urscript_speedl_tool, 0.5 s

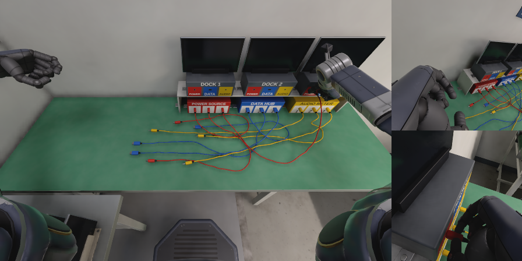R 517 465 540, -6 90 43, 100 5 2, 1, tips 17 35 106, 18 57 109, 6 45 63, -10 43 56, -22 42 51. L -384 271 374, 81 56 -16, -19 0 -98, 12, tips 18 -28 107, 17 -66 108, 6 -43 74, -10 -40 66, -21 -39 59. Base. Head 0 54. Camera 1411, 0 81 59, 100 0 0

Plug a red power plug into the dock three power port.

speedl(in_tool([-0.007, 0.003, -0.002, 0.00, 0.00, -0.09]), a=5) # right
rq_move(254) # right
set_thumb([-0.008, -0.047, 0.030]) # right
set_index([-0.010, 0.043, 0.032]) # right
set_middle([0.000, 0.000, 0.000]) # right
set_ring([0.000, 0.000, 0.000]) # right
set_little([0.000, 0.000, 0.000]) # right
speedl(in_tool([0.000, -0.001, 0.000, 0.00, 0.00, 0.00]), a=5) # left
rq_move(224) # left
set_thumb([0.000, 0.000, 0.000]) # left
set_index([0.000, 0.000, 0.000]) # left
set_middle([0.000, 0.000, 0.000]) # left
set_ring([0.000, 0.000, 0.000]) # left
set_little([0.000, 0.000, 0.000]) # left
set_base([0.000, 0.000, 0.001])
set_head([0.00, 0.00])
